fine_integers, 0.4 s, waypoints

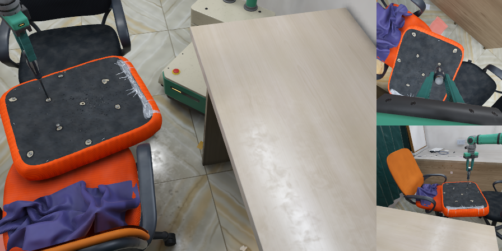R 797 -163 865, 0 0 -100, -28 -96 0, 35. Camera 1284 775 1684, -51 -33 -79, -55 83 1
79730,-16302,86526,31083,-4453,76,3474

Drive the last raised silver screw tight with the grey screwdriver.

80550,-14558,89361,30550,7223,103,2562
